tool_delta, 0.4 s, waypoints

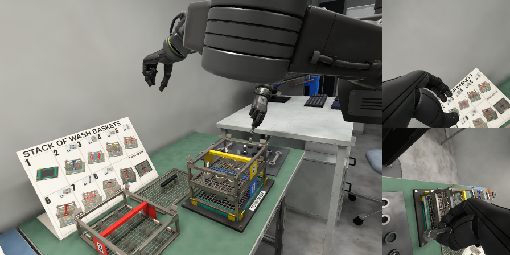R 249 294 889, -38 91 16, -13 12 -98, 5, tips 13 31 105, 21 49 106, 5 48 106, -8 34 48, -18 34 44. L -106 70 637, -30 93 22, 75 37 -55, 26, tips 12 -20 105, 20 -59 105, 5 -58 105, -9 -34 56, -18 -33 50. Base. Camera 502, -2 31 95, 100 8 0

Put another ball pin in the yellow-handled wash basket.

R407639487486523503495t500510497i499495498m500495498r500500500l500500500 L499500501t500500500i500499500m500500500r500500500l500500500 B500500500
